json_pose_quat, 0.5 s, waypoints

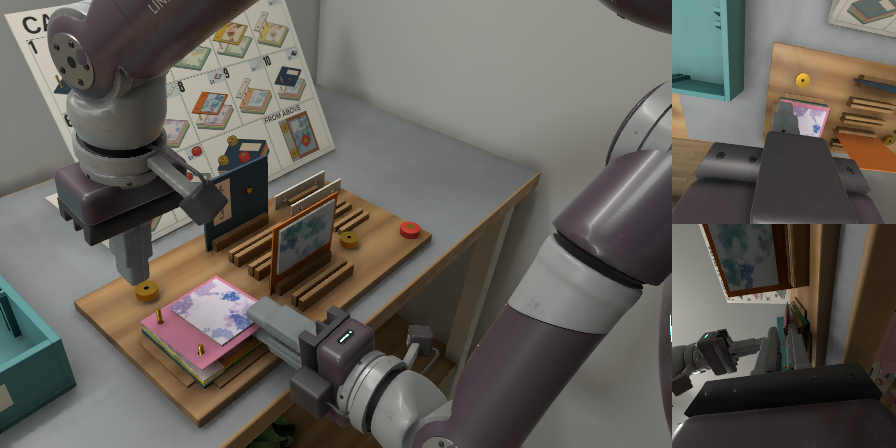R 482 143 47, 98 -18 -8, -9 -6 -99, 14. L 601 197 99, 15 -2 -99, -20 -98 -1, 0. Base. Camera 252 455 450, 37 -72 -59, -87 -50 7
{"right": {"position": [0.482, 0.143, 0.047], "rotation": [0.414, -0.491, 0.547, -0.537], "gripper": 0.014}, "left": {"position": [0.601, 0.197, 0.099], "rotation": [0.004, 0.992, -0.099, 0.074], "gripper": 0.000}, "base": [0.000, 0.000, 0.000]}

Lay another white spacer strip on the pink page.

{"right": {"position": [0.475, 0.144, 0.049], "gripper": 0.010}, "left": {"position": [0.600, 0.197, 0.099]}}
